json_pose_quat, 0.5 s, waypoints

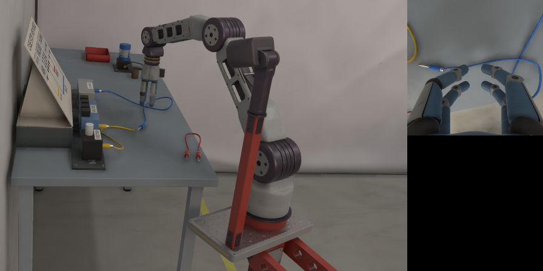R 978 -2 921, 0 0 -100, 75 -66 0, 22, tips 19 -19 146, 18 19 147, -18 19 147, -18 -19 147. Base. Camera -600 1148 1596, 68 -63 -38, -63 -76 13
{"arm": {"position": [0.978, -0.002, 0.921], "rotation": [0.001, -0.911, -0.412, -0.003], "gripper": 0.022, "thumb": [0.019, -0.019, 0.146], "index": [0.018, 0.019, 0.147], "middle": [-0.018, 0.019, 0.147], "ring": [-0.018, -0.019, 0.147]}, "base": [0.000, 0.000, 0.000]}

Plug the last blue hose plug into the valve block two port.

{"arm": {"position": [0.941, 0.021, 0.916], "rotation": [-0.006, -0.715, -0.699, 0.009], "index": [0.018, 0.019, 0.146], "middle": [-0.018, 0.020, 0.146], "ring": [-0.018, -0.020, 0.147]}}
